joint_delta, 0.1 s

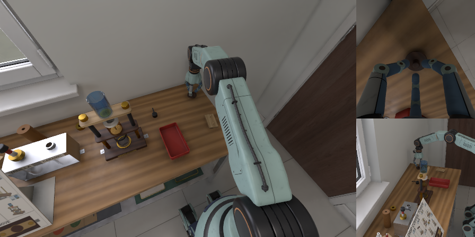R joints 14 60 48 2 63 145, 637 -170 43, 0 0 -100, -94 -34 0, 31, tips 0 -23 147, 20 12 146, -20 12 146. Torso joints 255. Base. Camera 40 181 713, 53 -23 -81, -40 -92 0

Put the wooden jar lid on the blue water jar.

R500514493500493500491t500505500i496498500m503498500
